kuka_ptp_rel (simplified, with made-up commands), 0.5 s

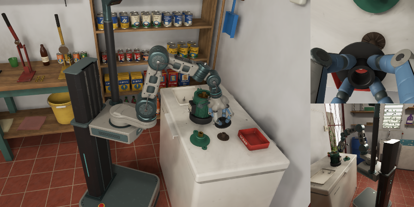R joints 9 -25 5 113 1 44 -58, 620 89 150, 31 8 -95, 26 95 16, 32, tips 0 -26 157, 24 0 157, 0 26 157, -27 0 157. Torso joints 581. Base. Camera 589 -1018 927, -25 80 -54, 95 31 1

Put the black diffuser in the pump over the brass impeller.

PTP_REL {A1 -5.63, A2 -2.33, A3 -9.86, A4 -4.93, A5 -0.82, A6 14.35, A7 8.65}
GRIP(17.3)
SET_thumb({thumb_x 0.0, thumb_y -0.1, thumb_z 0.1})
SET_index({index_x 0.1, index_y 0.0, index_z 0.0})
SET_middle({middle_x 0.0, middle_y -0.1, middle_z 0.0})
SET_ring({ring_x -0.1, ring_y 0.0, ring_z 0.1})
